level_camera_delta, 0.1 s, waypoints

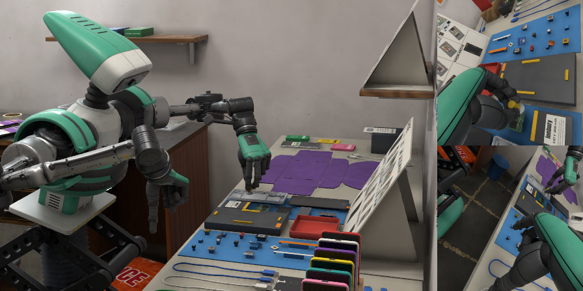R -131 501 1292, 0 100 1, 29 -1 96, 72, tips 15 -12 123, 15 105 124, 6 43 74, -10 40 67, -21 39 59. L 74 532 1614, 0 100 -1, -33 1 95, 3, tips 15 -38 125, 25 -57 126, 6 -55 125, -10 -43 56, -22 -41 51. Base. Camera 614, 0 25 97, 100 2 0

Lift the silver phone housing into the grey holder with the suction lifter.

R499499500500501500501t500500500i500500501m500500500r500500500l501500500 L514501552500488501497t503483493i496512495m500507496r499501500l501502502 B501500500
